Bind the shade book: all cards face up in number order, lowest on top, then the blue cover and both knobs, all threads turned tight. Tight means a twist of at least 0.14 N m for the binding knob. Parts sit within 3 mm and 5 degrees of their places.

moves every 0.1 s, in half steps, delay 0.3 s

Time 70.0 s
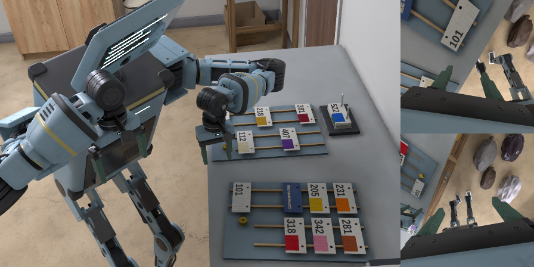C537 R438685471500600500427500432110e377666442 L493745545500600500402500478066e542706603

B471531486
B469534485
B467536484
B465537484
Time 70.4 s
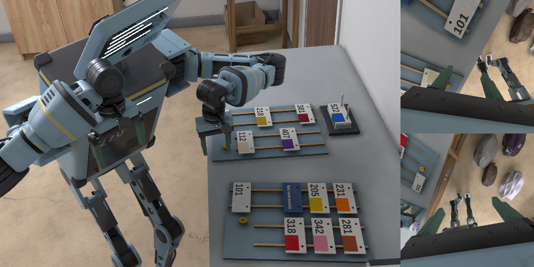C537 R435685485500600500424500435110e374666460 L493745557500600500402500482066e544706614

B464537484
B464538483
B463539482
B463539482
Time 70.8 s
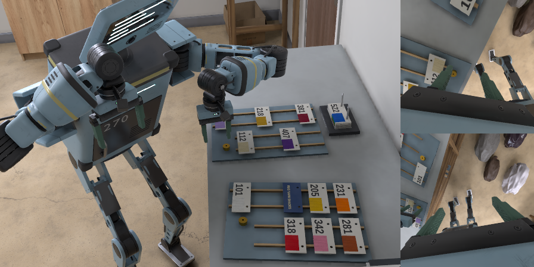C537 R433685508500600500421500439110e370666483 L494745577500600500401500487066e548706629

B464539483
B465538483
B466536484
B467535484
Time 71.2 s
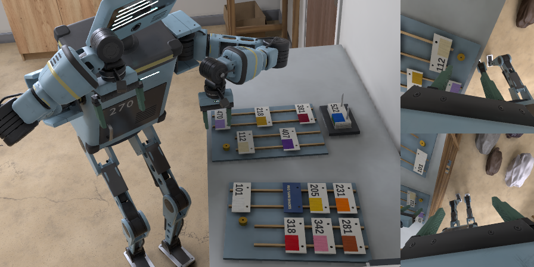C537 R431685527500600500418500443110e367666508 L496745593500600500400500492066e553706645

B469533485
B471531486
B473528488
B476524489
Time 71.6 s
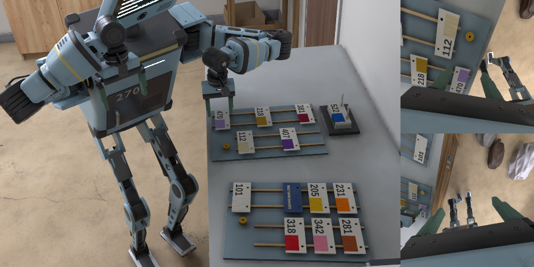C537 R430685549500600500415500447110e366666531 L498745611500600500400500497066e558706658

B480521490
B483518492
B486515494
B490511495
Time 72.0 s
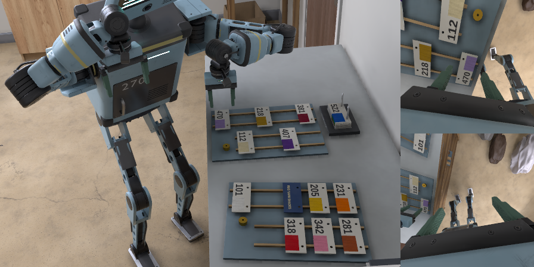C537 R431685564500600499413500450110e365666547 L501745623500600500400500501066e561706668

B494507497
hold
hold
hold
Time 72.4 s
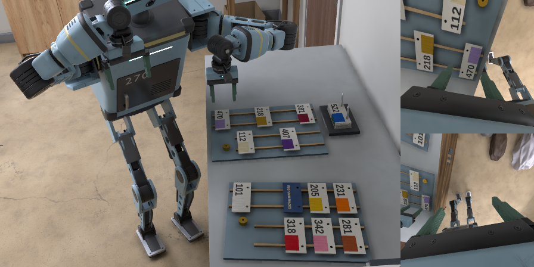C537 R431685570500600499413500452110e365666555 L502745628500600500400500502066e564706672

hold
hold
L494528506
L486554508
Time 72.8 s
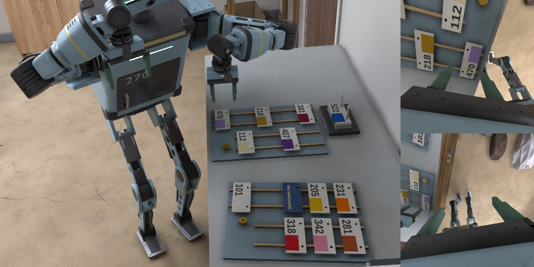C537 R431685570500600500413500451110e365666555 L502745628500600500400500502066e564706672

L484558510500498500500
L489548508
L493534507
L496522504
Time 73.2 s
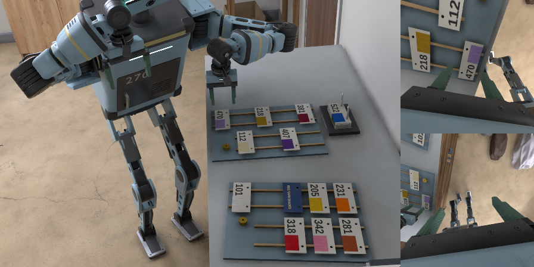C537 R431685570500600500413500451110e365666555 L500752630500600500400500502066e563711673

hold
hold
L500500500
hold
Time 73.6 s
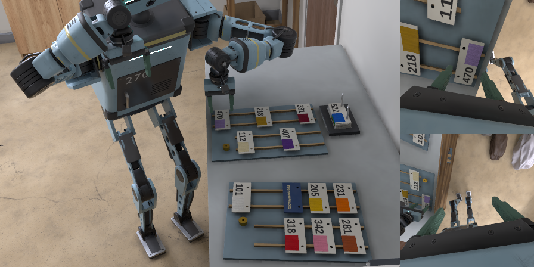C537 R431685570500600500413500451110e365666555 L499759631500600500400500501066e562714673

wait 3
L500520497
L501538496
L501542499
L501536499
L501528499
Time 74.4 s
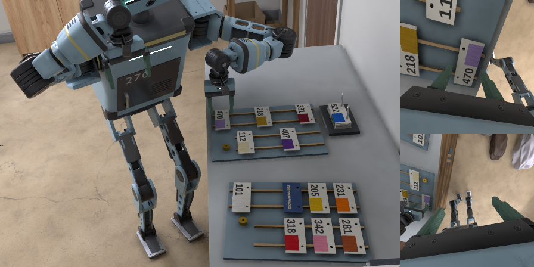C537 R431685570500600500413500451110e365666555 L499763630500600500400500501066e562716674

L500520500
hold
hold
L500500500
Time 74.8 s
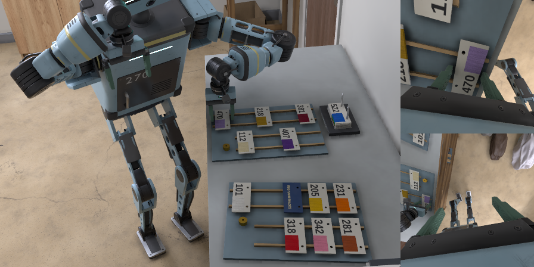C537 R431685570500600500413500451110e365666555 L499769630500600500400500501066e561719675

hold
L500500500500500500482
hold
hold
hold
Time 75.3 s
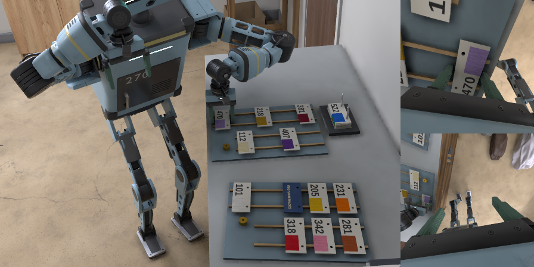C537 R431685570500600500413500452110e365666555 L499770630500600500400500501065e561720676

L500494500
L503468500500500500492
L511440497
L547440493e517454528
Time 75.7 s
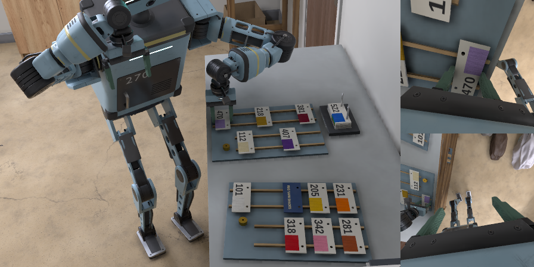C537 R431685570500600500413500451110e365666555 L499768630500600500400500501055e561719675

L584454491e520452561
L605466490e517458575
L609474489e512468569
L610476487e506476561
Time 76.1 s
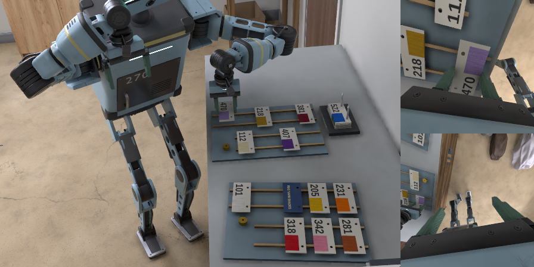C537 R431685570500600500413500452110e365666555 L511757629500600500400500501055e565711682

L609478489e502478548
L608478487e502478540
L609478489
L608478490
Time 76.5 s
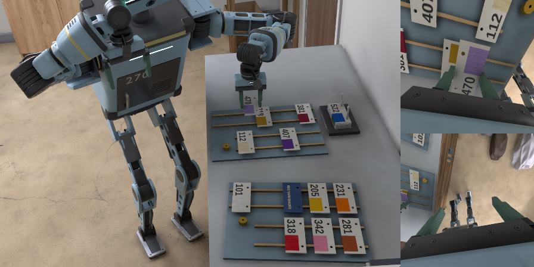C537 R431685570500600500413500452110e365666555 L532752626499600500400499501055e566705695

L606480489
L609484489
L609490489
L610496487
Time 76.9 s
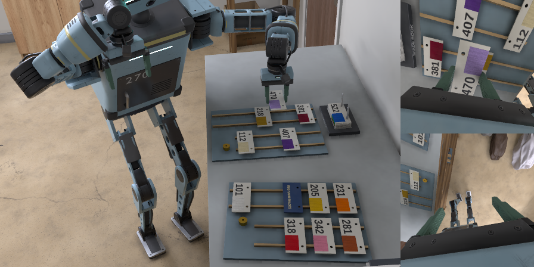C537 R431685570500600500413500452110e365666555 L559747624499600500400499501055e566702700

L610500487
L610502487
L608502487
L588502490e500492460
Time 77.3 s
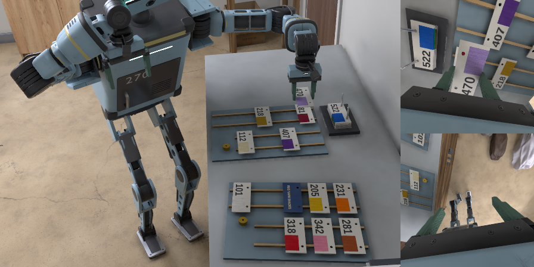C537 R431685570500600500413500452110e365666555 L579746621499600500400499501055e567702697

L567502491
L541500493
L523500495
L511500497
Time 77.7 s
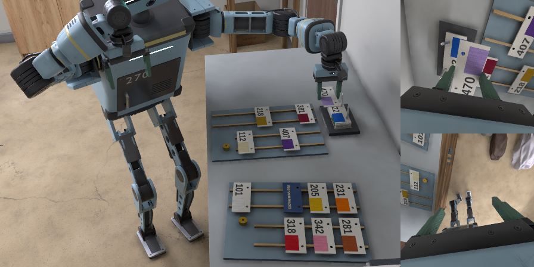C537 R431685570500600500413500451110e365666555 L600747619499600500400499501055e567701689

hold
L499500499501500499500
hold
hold
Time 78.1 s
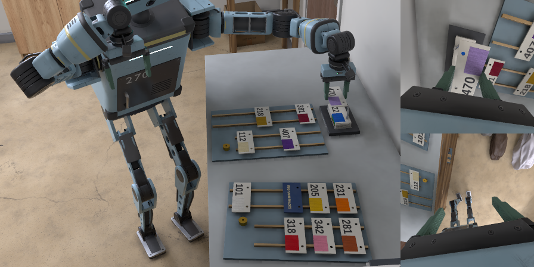C537 R431685570500600500413500451110e365666555 L602747619500600500400500501055e566701687

hold
hold
L513504499
L523508497
L523510497
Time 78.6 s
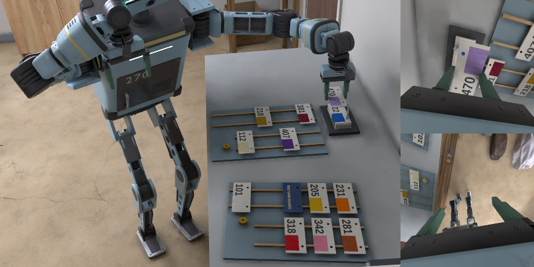C537 R431685570500600500413500451110e365666555 L602747619500600500400500501055e566701686

L517510497
L510512499
L503514500
L500516500
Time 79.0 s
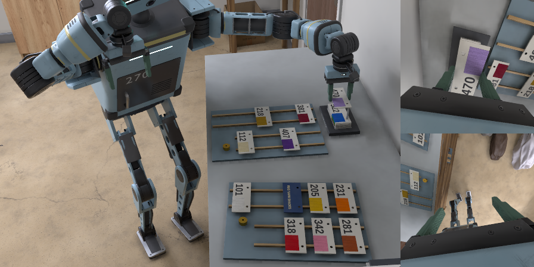C537 R431685570500600500413500452110e365666555 L607749618500600500400500501055e566702683

L500516500
L500518500
L500520500
L500524500
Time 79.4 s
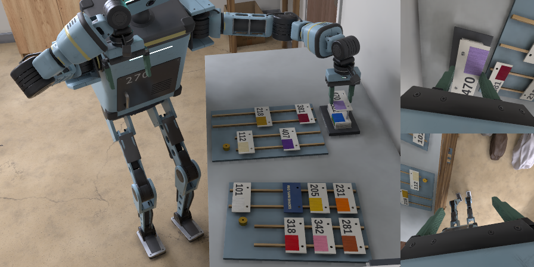C537 R431685570500600500413500451110e365666555 L607752618500600500400500501055e566703683

L500526500
L500528500
L500530500
L500524500
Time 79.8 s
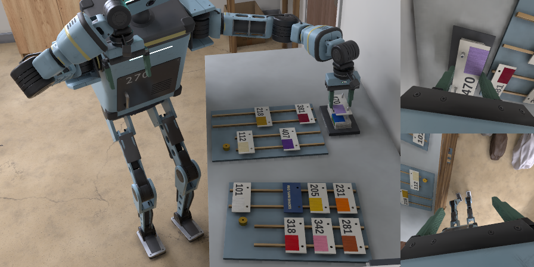C537 R431685570500600500413500451110e365666555 L607758618500600500400500501055e566705683

L500518500
L500508500
hold
hold
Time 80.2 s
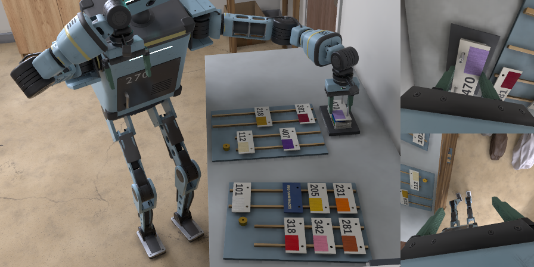C537 R431685570500600500413500452110e365666555 L607762618500600500400500501055e566707683

L500502500500498500511
hold
hold
hold
L500494500
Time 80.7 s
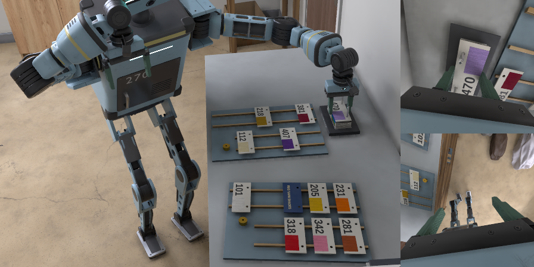C537 R431685570500600500413500451110e365666555 L607762618500600500400500500064e565707683

L499468499
L496440499
L479424490
L458426477e501472499
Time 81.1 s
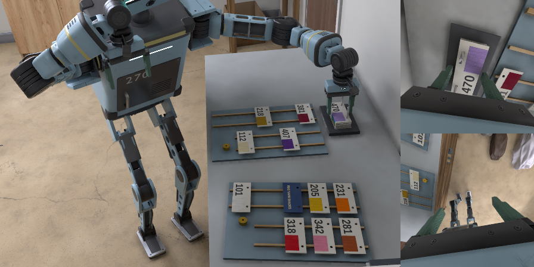C537 R431685570500600500413500452110e365666555 L607760618500600500400500500066e566706683

L434452464e501478493
L417484455
L409508452
L409518452499502501500
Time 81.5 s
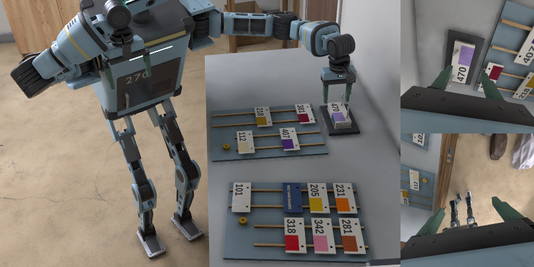C537 R431685570500600500413500451110e365666555 L598746614501600500400501500066e566701683

L411526452
L411532452
L413538454
L418540457e489516463
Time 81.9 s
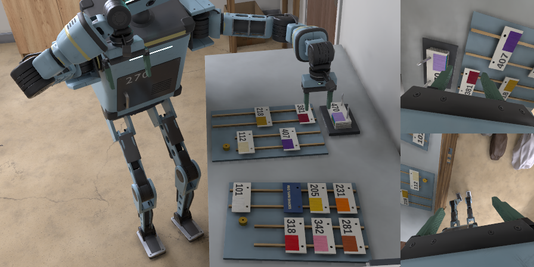C537 R431685570500600500413500451110e365666555 L576750602500600500400500501066e565704679

L435534465
L454522475
L472514486
L483510491
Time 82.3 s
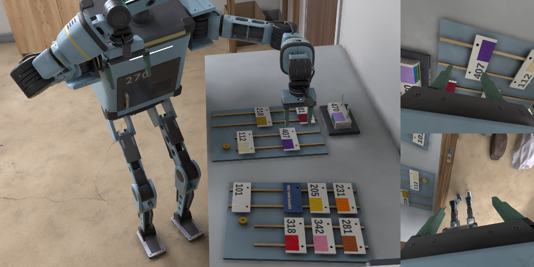C537 R431685570500600500413500451110e365666555 L562757594500600500400500501066e563708671

hold
hold
hold
hold
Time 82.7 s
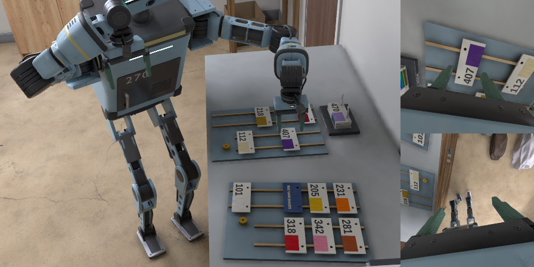C537 R431685570500600500413500451110e365666555 L557759592500600500400500501066e562709669

L500500500
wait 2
L499520499
L499538499
L499544499
L499536499
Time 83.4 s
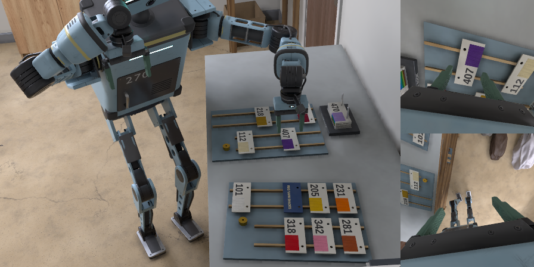C537 R431685570500600500413500451110e365666555 L557760592500600500400500501066e562710669

L499528499
L500518500
hold
L500502500
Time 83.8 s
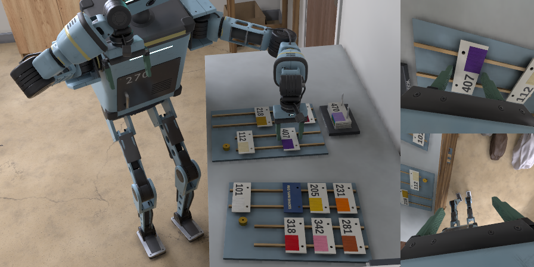C537 R431685570500600500413500452110e365666555 L557769592500600500400500501066e561713669

hold
hold
L500500500501500499482
hold
hold
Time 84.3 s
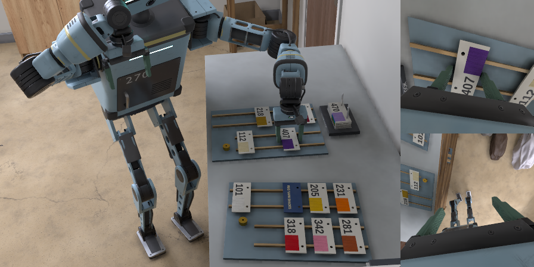C537 R431685570500600500413500452110e365666555 L557770592500600500400500501066e561714669

hold
L501484499
L501456499499500501492
L506430503
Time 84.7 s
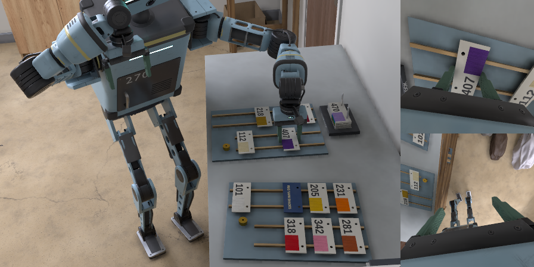C537 R431685570500600500413500451110e365666555 L557770592500600500400500501055e561714668

L515414510e510460507
L534416520e511460514
L555434533e512468527
L573460543e512480536
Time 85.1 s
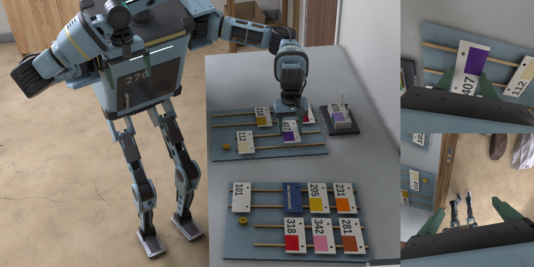C537 R431685570500600500413500451110e365666555 L559756592500600499400500501055e562708669

L584482549e512484541
L587496552
L587500552501498499500
L586502551
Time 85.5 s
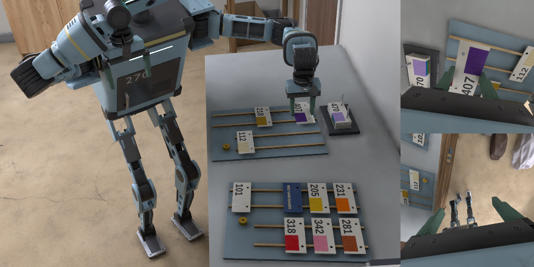C537 R431685570500600500413500451110e365666555 L573746601500600500400500501055e565703677

L584502552
L573502543
L556500535
L535500522
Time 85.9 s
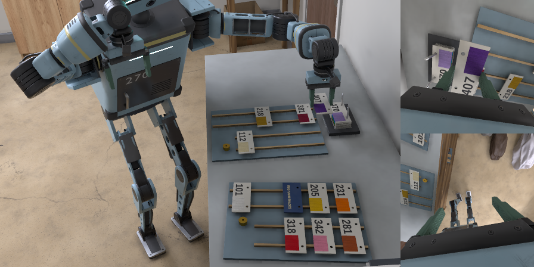C537 R431685570500600500413500451110e365666555 L592746612500600500400500500055e566702684

L524500513
L513500507
hold
hold
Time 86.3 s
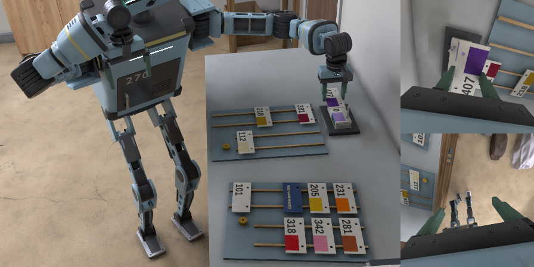C537 R431685570500600500413500452110e365666555 L601747618500600500400500500055e566702686

hold
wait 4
L514504500
L528508500
L528510500
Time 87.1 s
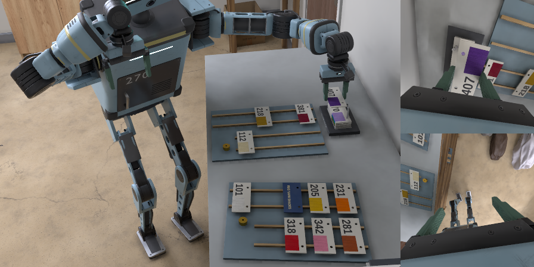C537 R431685570500600500413500452110e365666555 L601747618500600500400500500055e566702686

L520510500
L510510502
L503514500
L500516500
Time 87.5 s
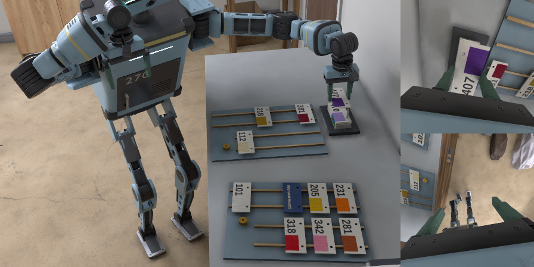C537 R431685570500600500413500451110e366666555 L607749618500600500400500500055e566702683

L500518500
L500518500
L500518500
L500522500e500498503
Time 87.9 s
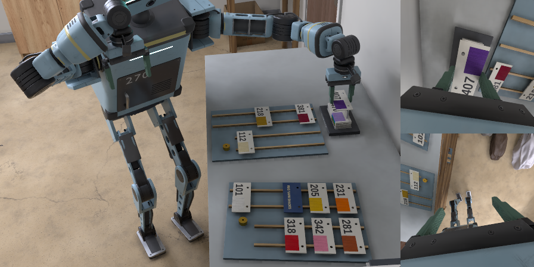C537 R431685570500600500413500451110e365666555 L607752618500600500400500500055e566703683

L499526501e500504503
L500526500e500508500
L500526500
L500520500
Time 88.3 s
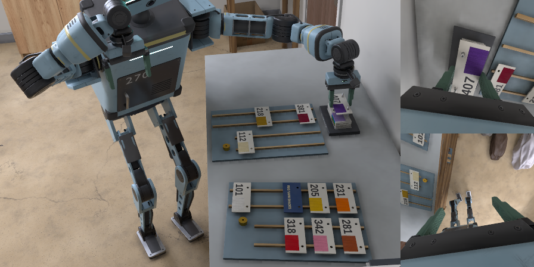C537 R431685570500600500413500451110e365666555 L607757618500600500400500500055e566704683

L500514500
L500508500
hold
hold
